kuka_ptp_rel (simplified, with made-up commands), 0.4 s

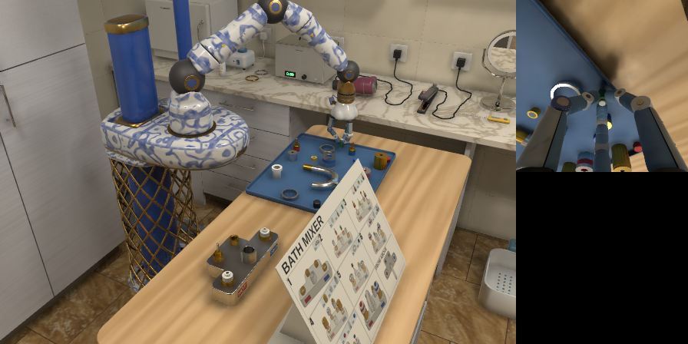R joints -53 51 -18 88 20 45 6, 454 346 35, -1 0 -100, 93 37 -1, 11, tips 0 -13 146, 12 7 146, -12 7 146. Torso joints 591. Base. Camera 959 -1096 810, -44 74 -52, 86 50 -2

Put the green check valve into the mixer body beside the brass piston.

PTP_REL {A1 0.05, A2 -3.41, A3 -0.57, A4 2.09, A5 -0.84, A6 1.27, A7 -0.31}
GRIP(0.0)
